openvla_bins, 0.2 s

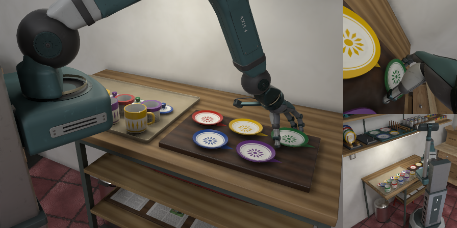R 356 68 885, 29 94 18, 73 -34 59, 96, tips 17 -13 123, 22 106 123, 4 106 123. Base. Camera 484, 0 -90 -44

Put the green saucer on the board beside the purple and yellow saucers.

128 128 128 128 128 128 255 128 122 126 128 132 126 128 132 126 128 128 128
